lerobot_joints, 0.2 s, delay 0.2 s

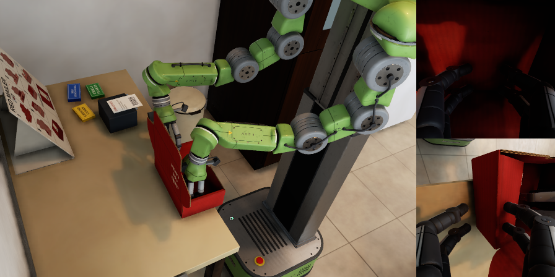R joints 9 -10 59 48 74 -123 -50, 506 -137 65, 2 51 -86, 2 86 51, 51, tips 18 -33 146, 18 34 146, -18 35 147, -18 -33 147. L joints -23 -9 55 50 27 -102 -38, 524 29 22, 21 -1 -98, 4 100 0, 40, tips 18 28 146, 18 -28 147, -18 -28 147, -18 28 146. Torso joints 786. Base. Camera 937 717 1062, -40 -59 -70, -87 47 11
{"right_j1.pos": 8.9, "right_j2.pos": -9.9, "right_j3.pos": 58.5, "right_j4.pos": 48.1, "right_j5.pos": 73.5, "right_j6.pos": -123.4, "right_j7.pos": -50.0, "right_grip.pos": 41, "right_thumb_x.pos": 18.1, "right_thumb_y.pos": -32.9, "right_thumb_z.pos": 146.2, "right_index_x.pos": 18.4, "right_index_y.pos": 34.4, "right_index_z.pos": 146.4, "right_middle_x.pos": -18.4, "right_middle_y.pos": 34.6, "right_middle_z.pos": 146.7, "right_ring_x.pos": -18.4, "right_ring_y.pos": -32.7, "right_ring_z.pos": 146.5, "left_j1.pos": -22.9, "left_j2.pos": -9.0, "left_j3.pos": 54.6, "left_j4.pos": 50.0, "left_j5.pos": 27.4, "left_j6.pos": -101.8, "left_j7.pos": -37.6, "left_grip.pos": 32, "left_thumb_x.pos": 18.1, "left_thumb_y.pos": 28.3, "left_thumb_z.pos": 146.4, "left_index_x.pos": 18.4, "left_index_y.pos": -27.7, "left_index_z.pos": 146.7, "left_middle_x.pos": -18.4, "left_middle_y.pos": -27.6, "left_middle_z.pos": 146.6, "left_ring_x.pos": -18.4, "left_ring_y.pos": 27.8, "left_ring_z.pos": 146.2, "t1.pos": 785.8, "forward.pos": 0.0, "left.pos": 0.0, "turn_left.pos": 0.0}

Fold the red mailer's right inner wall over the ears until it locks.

{"right_j1.pos": 5.8, "right_j2.pos": -10.1, "right_j3.pos": 58.6, "right_j4.pos": 48.7, "right_j5.pos": 69.6, "right_j6.pos": -122.4, "right_j7.pos": -48.0, "right_grip.pos": 39, "right_thumb_x.pos": 18.1, "right_thumb_y.pos": -32.9, "right_thumb_z.pos": 146.1, "right_index_x.pos": 18.4, "right_index_y.pos": 32.9, "right_index_z.pos": 146.4, "right_middle_x.pos": -18.4, "right_middle_y.pos": 33.9, "right_middle_z.pos": 147.0, "right_ring_x.pos": -18.4, "right_ring_y.pos": -32.6, "right_ring_z.pos": 146.5, "left_j1.pos": -23.4, "left_j2.pos": -8.6, "left_j3.pos": 53.4, "left_j4.pos": 49.5, "left_j5.pos": 25.8, "left_j6.pos": -100.5, "left_j7.pos": -37.6, "left_grip.pos": 41, "left_thumb_x.pos": 18.3, "left_thumb_y.pos": 28.5, "left_thumb_z.pos": 146.7, "left_index_x.pos": 18.4, "left_index_y.pos": -39.6, "left_index_z.pos": 149.7, "left_middle_x.pos": -18.4, "left_middle_y.pos": -27.2, "left_middle_z.pos": 146.2, "left_ring_x.pos": -18.4, "left_ring_y.pos": 27.4, "left_ring_z.pos": 146.3, "t1.pos": 785.0, "forward.pos": 0.0, "left.pos": 0.0, "turn_left.pos": 0.0}
